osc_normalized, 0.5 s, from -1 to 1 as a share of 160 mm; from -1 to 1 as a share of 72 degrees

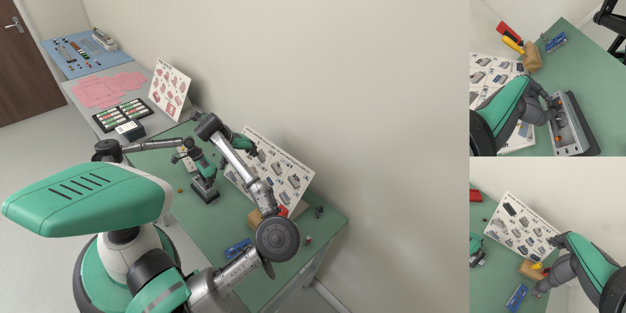R 429 39 415, 0 0 -100, 100 0 0, 96, tips 15 -12 123, 21 106 124, 4 106 125, -13 107 122, -28 104 102. L 429 250 90, 5 0 -100, -10 100 -1, 8, tips 15 -30 124, 15 -62 126, 7 -45 65, -10 -42 58, -22 -41 52. Base. Camera 28 -443 1036, 45 55 -70, 77 -64 -1

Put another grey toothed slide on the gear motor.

[0.000, 0.000, 0.000, 0.000, 0.000, 0.000, -1.00, 0.000, 0.000, 0.000, 0.000, 0.000, 0.000, 0.000, 0.000, 0.000, 0.000, 0.000, 0.000, 0.000, 0.000, 0.000, -0.001, -0.002, 0.144, 0.000, 0.000, 0.000, 0.80, 0.000, 0.000, 0.000, 0.000, 0.000, 0.000, -0.001, 0.007, 0.018, 0.001, 0.006, 0.031, 0.002, 0.006, 0.032, 0.000, 0.000, 0.000]
